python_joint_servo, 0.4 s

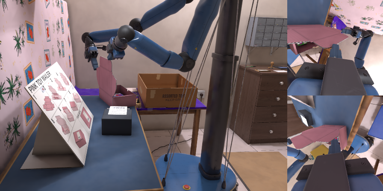R joints 2 51 31 40 -100 -23, 636 -94 175, -26 65 -72, 26 -67 -69, 0. L joints 12 12 108 56 -100 30, 546 133 274, 30 -77 -57, 21 -53 82, 0. Torso joints 756. Base. Camera 535 1363 467, -12 -94 -30, -99 12 3
right.servo_j([0.037, 0.887, 0.534, 0.701, -1.740, -0.406])
right.gripper.move(0.000)
left.servo_j([0.218, 0.218, 1.878, 0.971, -1.746, 0.519])
left.gripper.move(0.000)
torso.move(0.756)
base.move(0.000, 0.000, 0.000)

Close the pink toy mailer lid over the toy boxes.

right.servo_j([0.036, 0.922, 0.459, 0.697, -1.711, -0.429])
left.servo_j([0.197, 0.082, 1.966, 0.955, -1.708, 0.495])
